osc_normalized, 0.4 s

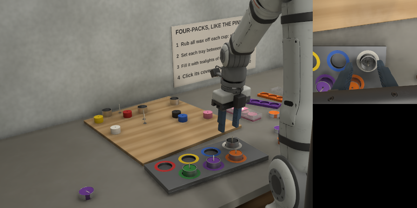R 418 -132 82, 10 0 -99, -1 -100 0, 47. Base. Camera -315 558 529, 81 -48 -35, -53 -84 -6

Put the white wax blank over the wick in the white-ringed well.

[0.397, 0.288, 0.025, 0.001, 0.036, -0.001, 0.15, 0.000, 0.000, 0.000]
